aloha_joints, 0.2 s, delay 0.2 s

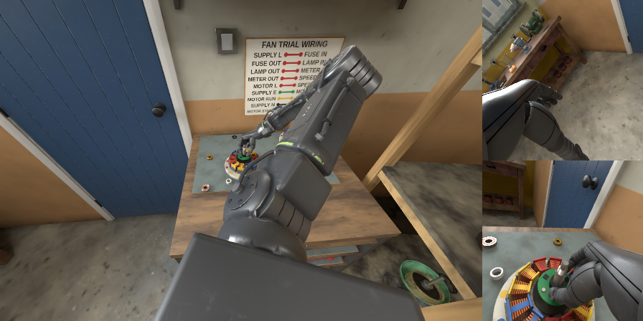R joints 45 124 -101 91 11 41 105, 199 -614 938, 14 39 -91, 94 -33 0, 10, tips 13 24 104, 13 55 105, 6 37 56, -8 35 50, -18 34 45. L joints -30 128 25 121 78 -44 66, 504 262 1066, 0 0 -100, -100 0 0, 81, tips 13 10 103, 18 -89 104, 3 -90 105, -11 -90 102, -24 -88 86. Torso joints 731. Base. Head -75 43. Camera 73 -82 1406, 19 -71 -68, -97 -26 0
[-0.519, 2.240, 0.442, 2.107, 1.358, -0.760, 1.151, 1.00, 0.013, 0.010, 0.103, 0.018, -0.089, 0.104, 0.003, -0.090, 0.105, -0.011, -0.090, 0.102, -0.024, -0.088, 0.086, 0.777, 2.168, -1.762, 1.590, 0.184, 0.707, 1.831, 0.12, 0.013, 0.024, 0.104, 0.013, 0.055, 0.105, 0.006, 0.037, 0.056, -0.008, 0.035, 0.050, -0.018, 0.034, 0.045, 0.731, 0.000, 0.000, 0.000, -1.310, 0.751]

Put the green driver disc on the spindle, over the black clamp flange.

[-0.520, 2.241, 0.442, 2.107, 1.358, -0.760, 1.152, 1.00, 0.013, 0.010, 0.103, 0.018, -0.089, 0.104, 0.003, -0.090, 0.105, -0.011, -0.090, 0.102, -0.024, -0.088, 0.086, 0.786, 2.157, -1.776, 1.584, 0.189, 0.701, 1.821, 0.18, 0.013, 0.021, 0.104, 0.013, 0.058, 0.105, 0.006, 0.037, 0.055, -0.008, 0.035, 0.049, -0.017, 0.034, 0.045, 0.731, 0.000, 0.000, 0.000, -1.308, 0.751]
